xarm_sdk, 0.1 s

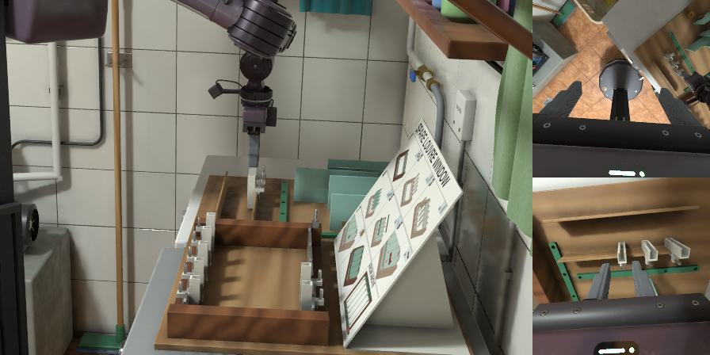R 392 -266 127, 0 0 -100, 70 71 0, 30. L 481 35 479, 0 0 -100, 0 -100 0, 110. Base. Camera -783 -1547 669, 65 69 -32, 73 -68 4
right.set_servo_cartesian([391.5, -265.7, 127.3, -179.9, 0.0, 135.2])
right.set_gripper_position(233)
left.set_servo_cartesian([481.2, 35.1, 479.0, -179.9, 0.0, -0.1])
left.set_gripper_position(850)
base.move(0.0, 0.0, 0.0)

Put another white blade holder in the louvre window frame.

right.set_servo_cartesian([391.7, -264.9, 124.4, -179.8, 0.0, 135.1])
left.set_servo_cartesian([482.2, 36.1, 478.5, -179.9, 0.1, 0.0])
base.move(0.1, 0.0, 0.0)
